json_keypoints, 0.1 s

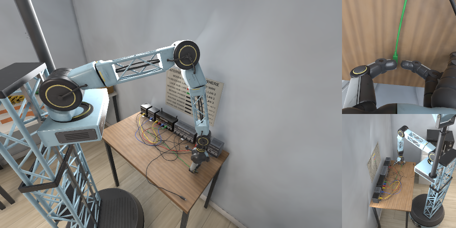R 676 -49 16, -4 -2 -100, 79 61 -5, 8, tips 0 -17 156, 30 124 157, 0 14 159, -30 124 158. Base. Camera 322 -640 881, 22 81 -55, 97 -23 5
{"arm": {"points": [681.3, -46.6, 136.1, 665.2, -58.0, 16.9, 687.3, -40.9, 15.6], "thumb": [0.0, -16.9, 156.4], "index": [30.3, 124.4, 156.9], "middle": [0.0, 14.3, 158.7], "ring": [-30.3, 124.0, 157.6]}, "base": [0.0, 0.0, 0.000]}

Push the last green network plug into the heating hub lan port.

{"arm": {"points": [677.2, -49.4, 135.9, 659.5, -62.2, 16.8, 685.1, -42.3, 15.3], "thumb": [0.0, -18.6, 157.6], "index": [30.3, 125.1, 157.2], "middle": [0.0, 16.2, 159.5], "ring": [-30.3, 124.5, 157.1]}}
